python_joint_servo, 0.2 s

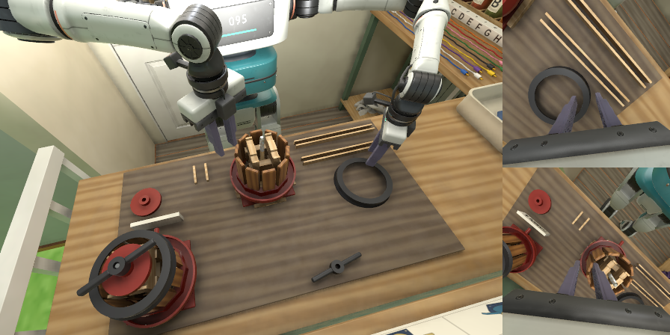R joints 124 29 -109 99 -62 84 32, 438 -112 238, 1 1 -100, -53 85 0, 31. L joints 100 57 -111 95 -85 77 -91, 479 330 66, 0 0 -100, -79 62 0, 46. Torso joints 378. Base. Camera 788 -118 664, -53 10 -84, 26 96 -5
right.servo_j([2.161, 0.509, -1.898, 1.726, -1.074, 1.474, 0.556])
right.gripper.move(0.031)
left.servo_j([1.753, 0.993, -1.936, 1.665, -1.487, 1.352, -1.590])
left.gripper.move(0.046)
torso.move(0.378)
base.move(0.000, 0.000, 0.000)

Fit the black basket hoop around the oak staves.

right.servo_j([2.135, 0.626, -1.866, 1.800, -1.125, 1.521, 0.219])
right.gripper.move(0.035)
left.servo_j([1.744, 0.994, -1.938, 1.666, -1.499, 1.336, -1.588])
